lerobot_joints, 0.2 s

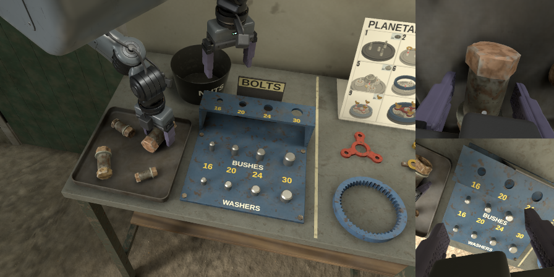R joints 75 9 -110 101 -70 -18 116, 336 -5 262, 0 0 -100, 91 -42 0, 94. L joints 7 31 -74 89 -23 -59 -74, 189 116 28, 5 1 -100, -17 99 0, 70. Torso joints 747. Base. Camera -185 -409 804, 46 42 -78, 67 -74 1
{"right_j1.pos": 75.4, "right_j2.pos": 9.3, "right_j3.pos": -110.0, "right_j4.pos": 100.8, "right_j5.pos": -70.5, "right_j6.pos": -18.2, "right_j7.pos": 115.7, "right_grip.pos": 100, "left_j1.pos": 7.2, "left_j2.pos": 31.0, "left_j3.pos": -74.4, "left_j4.pos": 89.2, "left_j5.pos": -23.4, "left_j6.pos": -58.6, "left_j7.pos": -73.8, "left_grip.pos": 74, "t1.pos": 747.2, "forward.pos": 0.0, "left.pos": 0.0, "turn_left.pos": 0.0}

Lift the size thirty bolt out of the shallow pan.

{"right_j1.pos": 75.4, "right_j2.pos": 9.3, "right_j3.pos": -110.0, "right_j4.pos": 100.8, "right_j5.pos": -70.5, "right_j6.pos": -18.2, "right_j7.pos": 115.7, "right_grip.pos": 100, "left_j1.pos": 7.2, "left_j2.pos": 31.0, "left_j3.pos": -74.3, "left_j4.pos": 89.2, "left_j5.pos": -23.4, "left_j6.pos": -58.6, "left_j7.pos": -73.7, "left_grip.pos": 36, "t1.pos": 747.2, "forward.pos": -0.2, "left.pos": 0.0, "turn_left.pos": 0.0}
